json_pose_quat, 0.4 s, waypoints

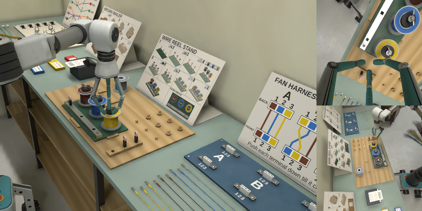R 560 -334 136, 1 1 -100, 97 22 2, 24, tips 0 -18 200, 16 9 199, -16 9 200. Base. Camera 295 -1312 747, 37 78 -50, 91 -40 5
{"arm": {"position": [0.560, -0.334, 0.136], "rotation": [0.003, 0.623, 0.782, 0.008], "gripper": 0.024, "thumb": [0.000, -0.018, 0.200], "index": [0.016, 0.009, 0.199], "middle": [-0.016, 0.009, 0.200]}, "base": [0.000, 0.000, 0.000]}

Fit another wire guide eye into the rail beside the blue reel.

{"arm": {"position": [0.591, -0.415, 0.108], "rotation": [0.001, 0.624, 0.782, 0.002], "index": [0.016, 0.010, 0.199], "middle": [-0.015, 0.009, 0.200]}}
